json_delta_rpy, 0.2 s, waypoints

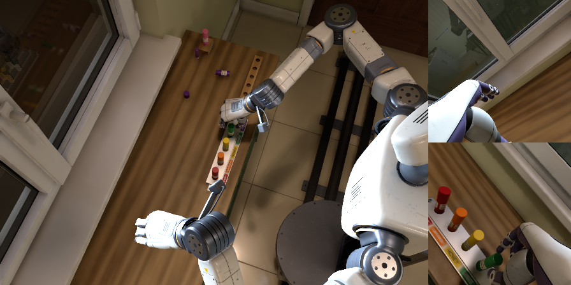R 528 -153 846, 2 -1 -100, 94 34 1, 18, tips 15 23 124, 15 69 126, 6 44 65, -10 42 57, -22 40 53. L 539 307 1171, 0 0 -100, -100 0 0, 96, tips 15 12 123, 21 -106 124, 4 -106 125, -13 -107 122, -28 -104 102. Base. Camera 380 467 2144, 13 -38 -92, -94 -33 1

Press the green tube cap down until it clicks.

{"right": {"position": {"x": -0.7, "y": 0.6, "z": -0.4}, "rotation": {"roll": 0.7, "pitch": 0.4, "yaw": 0.0}, "grip": 0.21, "thumb": {"thumb_x": 0.0, "thumb_y": -2.6, "thumb_z": 0.0}, "index": {"index_x": 0.0, "index_y": 4.3, "index_z": 0.0}, "middle": {"middle_x": 0.0, "middle_y": -0.3, "middle_z": 7.0}, "ring": {"ring_x": -0.1, "ring_y": -0.9, "ring_z": 3.9}, "little": {"little_x": 1.0, "little_y": -1.3, "little_z": 4.8}}, "left": {"position": {"x": 0.0, "y": -0.1, "z": -0.2}}, "base": {"forward": 0.0, "left": 0.1, "turn_left": 0.0}}
